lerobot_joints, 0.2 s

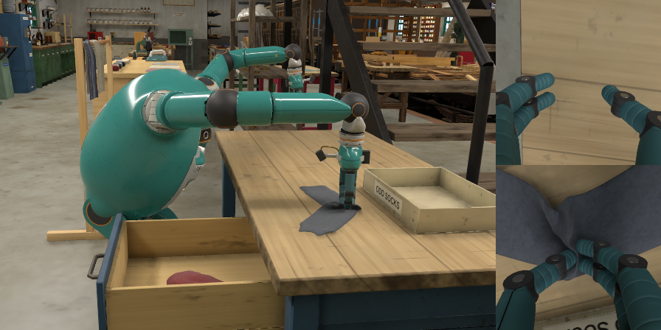R joints 113 83 -78 73 -80 89 108, 596 -423 838, 1 0 -100, 2 100 0, 0, tips 0 -10 146, 12 5 146, -12 5 147. L joints 103 116 -61 104 -78 91 -54, 452 501 932, 14 9 -99, 32 -95 -4, 50, tips 0 34 145, 12 -33 147, -12 -33 146. Torso joints 320. Base. Camera 484 -1645 1240, -11 96 -25, 99 12 2
{"right_j1.pos": 112.9, "right_j2.pos": 82.6, "right_j3.pos": -77.9, "right_j4.pos": 73.5, "right_j5.pos": -80.4, "right_j6.pos": 89.3, "right_j7.pos": 108.3, "right_grip.pos": 0, "right_thumb_x.pos": 0.0, "right_thumb_y.pos": -9.6, "right_thumb_z.pos": 145.5, "right_index_x.pos": 11.5, "right_index_y.pos": 5.2, "right_index_z.pos": 146.5, "right_middle_x.pos": -11.5, "right_middle_y.pos": 5.3, "right_middle_z.pos": 146.9, "left_j1.pos": 103.2, "left_j2.pos": 115.9, "left_j3.pos": -60.9, "left_j4.pos": 103.9, "left_j5.pos": -77.7, "left_j6.pos": 90.9, "left_j7.pos": -54.4, "left_grip.pos": 40, "left_thumb_x.pos": 0.0, "left_thumb_y.pos": 34.1, "left_thumb_z.pos": 145.3, "left_index_x.pos": 11.5, "left_index_y.pos": -33.4, "left_index_z.pos": 146.7, "left_middle_x.pos": -11.5, "left_middle_y.pos": -33.2, "left_middle_z.pos": 146.3, "t1.pos": 319.9, "forward.pos": 0.0, "left.pos": 0.0, "turn_left.pos": 0.0}

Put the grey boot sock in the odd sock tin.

{"right_j1.pos": 112.6, "right_j2.pos": 82.5, "right_j3.pos": -78.1, "right_j4.pos": 73.3, "right_j5.pos": -80.5, "right_j6.pos": 89.2, "right_j7.pos": 108.2, "right_grip.pos": 0, "right_thumb_x.pos": 0.0, "right_thumb_y.pos": 17.5, "right_thumb_z.pos": 129.1, "right_index_x.pos": 11.5, "right_index_y.pos": -15.2, "right_index_z.pos": 135.1, "right_middle_x.pos": -11.5, "right_middle_y.pos": -17.0, "right_middle_z.pos": 134.5, "left_j1.pos": 103.3, "left_j2.pos": 115.8, "left_j3.pos": -60.8, "left_j4.pos": 103.9, "left_j5.pos": -77.7, "left_j6.pos": 91.0, "left_j7.pos": -54.3, "left_grip.pos": 40, "left_thumb_x.pos": 0.0, "left_thumb_y.pos": 34.5, "left_thumb_z.pos": 145.6, "left_index_x.pos": 11.5, "left_index_y.pos": -33.4, "left_index_z.pos": 146.8, "left_middle_x.pos": -11.5, "left_middle_y.pos": -33.6, "left_middle_z.pos": 147.0, "t1.pos": 319.8, "forward.pos": -0.1, "left.pos": 0.1, "turn_left.pos": 0.0}
